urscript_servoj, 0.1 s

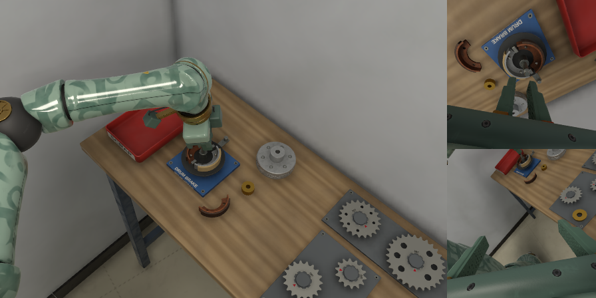R joints 82 38 -31 136 -113 100 4, 392 -57 1081, 16 77 -62, 87 -41 -29, 110. L joints 121 61 -101 88 120 -98 19, 602 399 937, 23 2 -97, 60 78 16, 19. Torso joints 202. Camera 279 -40 1673, 37 44 -82, 79 -61 3
servoj([1.4388, 0.6659, -0.5409, 2.3704, -1.9763, 1.7383, 0.0781]) # right
rq_move(0) # right
servoj([2.1091, 1.0614, -1.7705, 1.5441, 2.0977, -1.7028, 0.3254]) # left
rq_move(211) # left
set_torso([0.202])

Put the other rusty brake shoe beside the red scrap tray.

servoj([1.4402, 0.6652, -0.5421, 2.3704, -1.9775, 1.7388, 0.0791]) # right
servoj([2.0981, 1.1397, -1.7315, 1.6365, 1.9832, -1.6322, -0.0524]) # left
